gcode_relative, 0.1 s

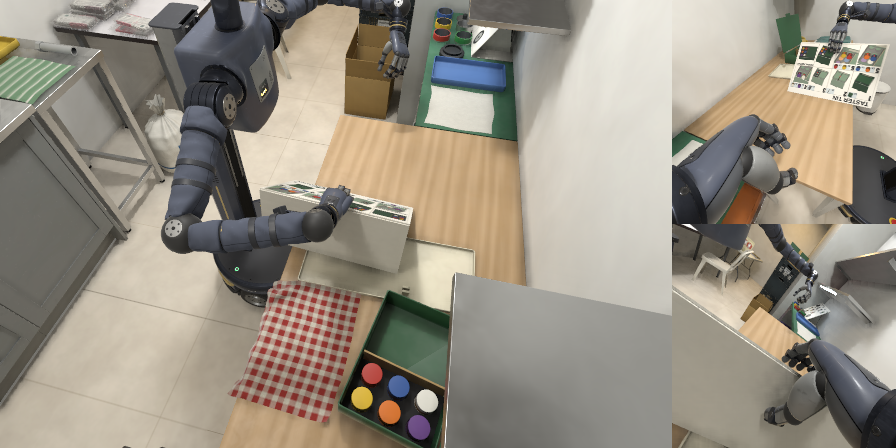R 402 -308 166, 2 31 -95, 7 95 31, 74, tips 15 2 124, 21 91 125, 4 91 125, -12 92 122, -27 92 108. L 440 342 202, -39 -32 -86, -64 77 0, 31, tips 15 -24 124, 21 -69 126, 4 -70 125, -12 -70 122, -28 -72 109. Base. Camera 559 -943 1002, -13 58 -81, 97 23 0

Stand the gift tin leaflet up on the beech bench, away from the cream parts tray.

T1 G91 G1 X0.0 Y0.0 Z0.0 A0.0 B0.0 C0.0 S69.1
T1 M100 (thumb) -0.2 3.3 0.2
T1 M100 (index) 0.0 -4.2 0.0
T1 M100 (middle) 0.0 -3.7 0.0
T1 M100 (ring) 0.0 -3.8 0.0
T1 M100 (little) 0.0 -5.1 1.1
T2 G91 G1 X0.0 Y0.0 Z0.0 A0.0 B0.0 C0.0 S30.7
